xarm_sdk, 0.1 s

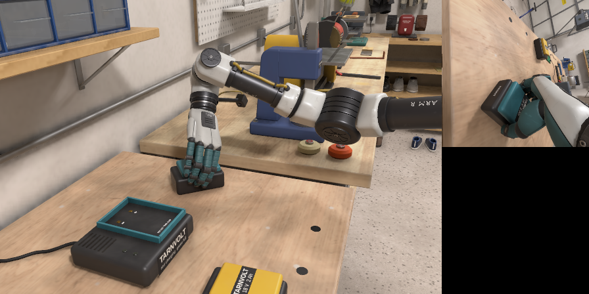R 464 -601 32, 39 -7 -92, 3 100 -7, 70, tips 16 5 125, 21 90 125, 4 90 125, -13 89 122, -27 87 109. Camera 691 136 432, -33 -85 -40, -93 38 -3
arm.set_servo_cartesian([463.9, -601.3, 32.4, -175.8, 22.9, 179.7])
arm.set_gripper_position(622)
arm.move_thumb(15.8, 4.9, 124.8)
arm.move_index(21.1, 90.4, 125.4)
arm.move_middle(3.8, 90.1, 125.3)
arm.move_ring(-12.8, 89.0, 121.8)
arm.move_little(-27.3, 87.3, 109.0)

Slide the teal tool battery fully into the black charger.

arm.set_servo_cartesian([464.6, -601.5, 47.2, -175.9, 22.8, 178.7])
arm.set_gripper_position(494)
arm.move_thumb(16.4, 36.8, 121.6)
arm.move_index(20.9, 71.7, 124.6)
arm.move_middle(3.9, 80.6, 124.3)
arm.move_ring(-12.6, 83.7, 121.8)
arm.move_little(-27.3, 87.4, 108.9)
